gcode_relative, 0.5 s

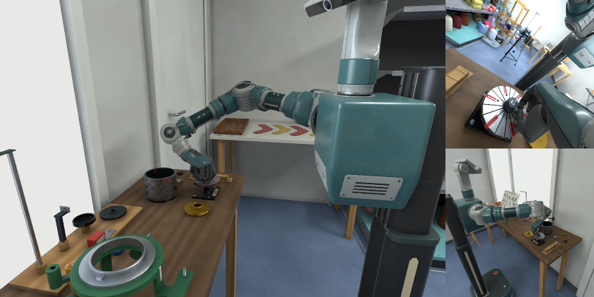R 455 -263 59, -11 1 -99, -98 15 11, 0, tips 18 40 106, 19 53 108, 7 44 66, -10 42 59, -22 41 54. Base. Camera 236 613 469, 16 -94 -29, -99 -17 0

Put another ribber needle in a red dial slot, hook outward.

G91 G1 X2.2 Y-0.4 Z-1.3 A0.0 B0.0 C0.0 S0.1
